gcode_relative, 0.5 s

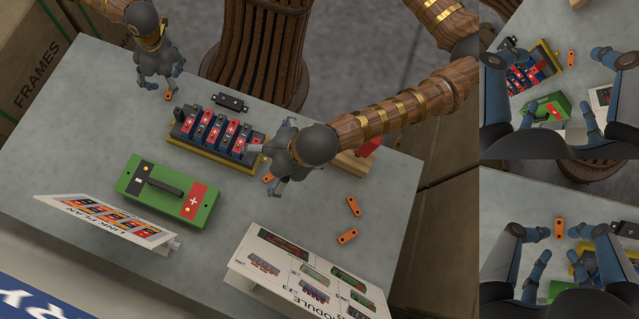R 484 -143 909, 0 0 -100, 54 84 0, 53, tips 0 -36 179, 36 0 179, 0 37 179, -36 0 179. L 632 290 1010, -15 -22 -96, -21 96 -18, 153, tips 0 88 179, 84 0 179, 0 -85 179, -86 0 179. Base. Camera 941 303 1897, -29 -12 -95, -38 92 0

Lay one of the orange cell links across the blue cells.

T1 G91 G1 X-0.5 Y-0.3 Z-0.7 A0.0 B0.0 C0.0 S53.3
T2 G91 G1 X-1.4 Y0.8 Z-88.8 A0.0 B0.0 C0.0 S120.1
T2 M100 (thumb) 0.0 -11.0 0.1
T2 M100 (index) -17.2 0.0 0.0
T2 M100 (middle) 0.0 17.5 0.0
T2 M100 (ring) 15.7 0.0 0.0
